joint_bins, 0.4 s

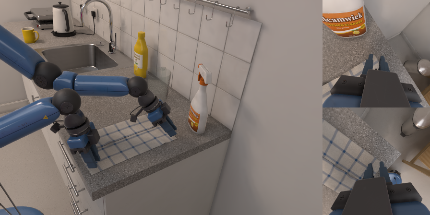R joints -32 32 79 -7 -98 26, 593 70 43, 26 2 -97, 8 -100 0, 21. L joints 7 44 51 1 -56 -1, 814 297 44, 62 6 -78, 9 -100 0, 20. Torso joints 709. Camera 878 -470 631, -12 84 -53, 98 19 7

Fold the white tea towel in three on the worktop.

128 128 122 125 132 141 57 128 127 123 130 135 128 56 128
